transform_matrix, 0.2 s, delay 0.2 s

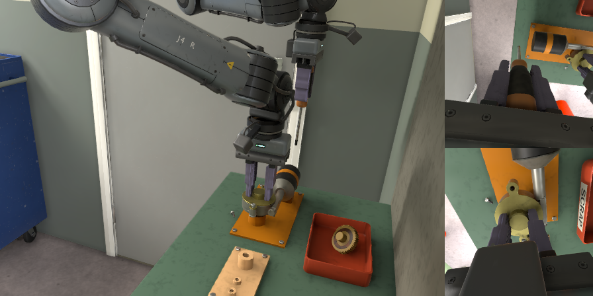R 347 29 80, 0 0 -100, 100 1 0, 27. L 379 219 239, 0 1 -100, -4 -100 -1, 28. Base. Camera 505 -635 461, -32 86 -40, 93 36 5
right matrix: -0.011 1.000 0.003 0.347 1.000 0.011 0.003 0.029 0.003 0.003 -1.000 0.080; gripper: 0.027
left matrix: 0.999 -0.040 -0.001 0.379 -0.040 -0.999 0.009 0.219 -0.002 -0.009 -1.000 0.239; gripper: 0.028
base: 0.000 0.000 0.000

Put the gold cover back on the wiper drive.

right matrix: -0.010 1.000 0.003 0.347 1.000 0.010 0.004 0.029 0.004 0.003 -1.000 0.078; gripper: 0.040
left matrix: 0.999 -0.040 -0.001 0.379 -0.040 -0.999 0.009 0.219 -0.002 -0.009 -1.000 0.240; gripper: 0.000
